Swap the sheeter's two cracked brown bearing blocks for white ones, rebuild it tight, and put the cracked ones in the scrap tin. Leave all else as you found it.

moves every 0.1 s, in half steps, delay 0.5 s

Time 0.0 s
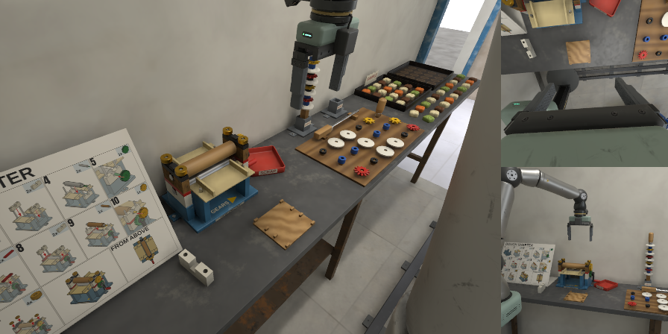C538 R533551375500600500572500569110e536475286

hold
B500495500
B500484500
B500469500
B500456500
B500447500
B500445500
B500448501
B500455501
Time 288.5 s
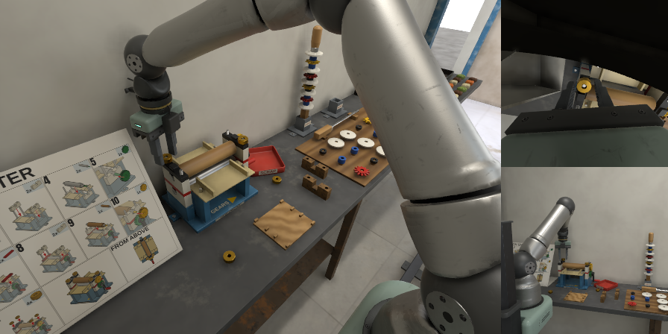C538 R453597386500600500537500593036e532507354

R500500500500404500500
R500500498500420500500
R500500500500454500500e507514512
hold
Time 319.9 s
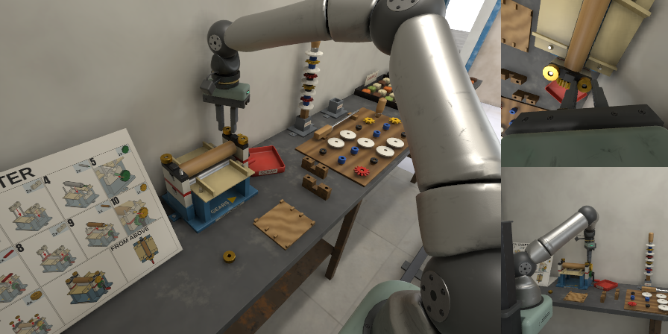C538 R487596419500600500406500533025e560517369

R500500500500608498500e481482485
R500500500500608498500
R500500500500608500500
R500500500500608500500
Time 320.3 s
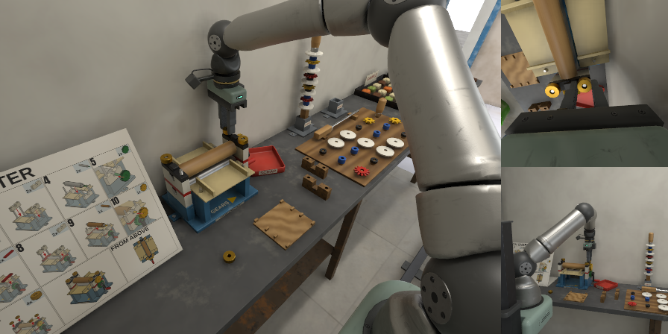C538 R487596419500600500448500585025e557513366

R500500500500608500500e477488485
R500500500500606498500
R500500500500606498500
R500500500500608500500
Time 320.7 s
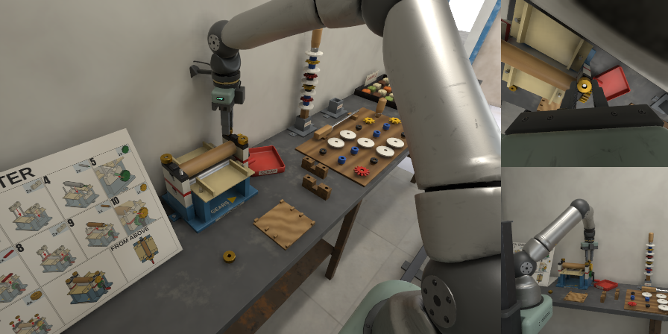C538 R487596419500600500529500596025e552509362

R500500500500608500500e479490487
R500500500500608498500
R500500500500608498500
R500500500500604500500
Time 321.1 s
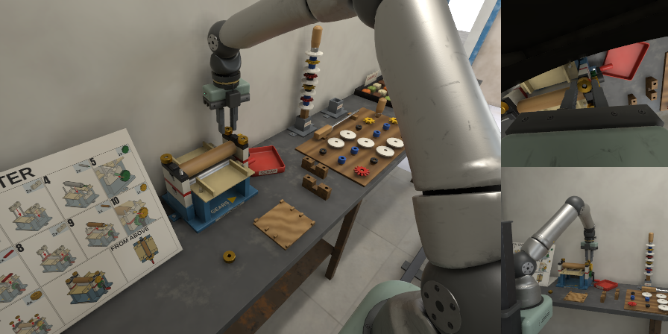C538 R487596419500600500590500543025e547505358

R500500500500590500500
R500500500500572498500e486498493
R500500500500548498500
R500500500500528500511
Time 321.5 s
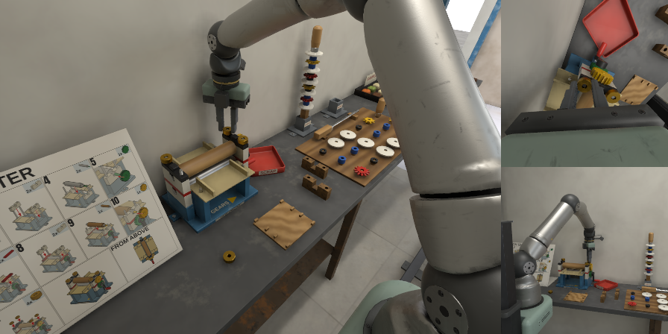C538 R487596419500600500593500462025e541503354

R500500500500514500500
hold
hold
hold
